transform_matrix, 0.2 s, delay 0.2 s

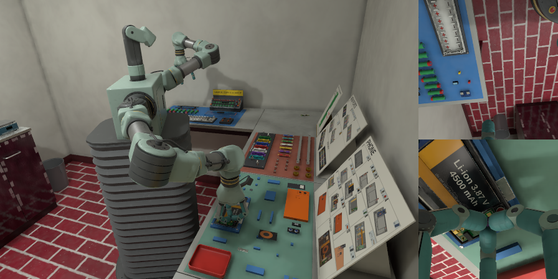R 349 -388 829, 0 0 -100, 10 -100 0, 4, tips 0 -10 133, 8 5 133, -10 5 133. L 164 587 1123, 0 0 -100, 0 -100 0, 142, tips 0 82 147, 71 -41 147, -71 -41 147. Base. Camera 281 -1075 1450, 1 91 -42, 100 -4 -6
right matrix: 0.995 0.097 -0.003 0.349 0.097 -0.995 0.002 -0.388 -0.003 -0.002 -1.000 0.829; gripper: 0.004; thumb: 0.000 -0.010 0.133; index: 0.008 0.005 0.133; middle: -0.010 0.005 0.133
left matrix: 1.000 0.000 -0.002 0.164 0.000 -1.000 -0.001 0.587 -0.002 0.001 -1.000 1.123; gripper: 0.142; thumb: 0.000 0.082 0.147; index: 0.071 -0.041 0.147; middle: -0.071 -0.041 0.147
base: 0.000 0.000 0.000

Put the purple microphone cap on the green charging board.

right matrix: 0.995 0.097 -0.004 0.349 0.097 -0.995 0.002 -0.388 -0.003 -0.002 -1.000 0.823; gripper: 0.000; thumb: 0.000 -0.008 0.132; index: 0.006 0.003 0.131; middle: -0.007 0.005 0.131
left matrix: 1.000 0.000 -0.002 0.164 0.000 -1.000 -0.001 0.588 -0.002 0.001 -1.000 1.123
